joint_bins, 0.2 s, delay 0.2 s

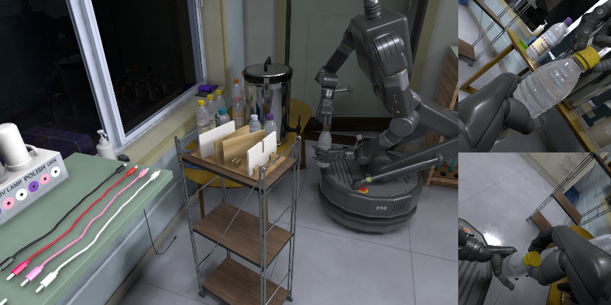R joints 43 23 -79 126 24 -69 11, 264 66 545, 0 0 -100, 23 97 0, 22, tips 10 29 123, 24 65 124, 6 68 125, -10 42 56, -22 42 51. L joints -6 3 -36 58 31 66 60, 295 44 418, 74 -67 1, -67 -74 -5, 25, tips 16 -20 125, 23 -73 128, 6 -47 117, -12 -51 116, -28 -89 109. Torso joints 98. Base. Camera 531 1556 1278, 13 -85 -51, -99 -12 -6

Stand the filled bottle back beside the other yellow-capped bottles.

118 124 128 130 103 118 151 18 129 128 128 128 128 128 128 128 128 128 128 128 128 128 128 128 128 128 128 128 128 128 28 128 128 128 128 128 128 128 128 128 128 128 128 128 128 128 128 128 128 128
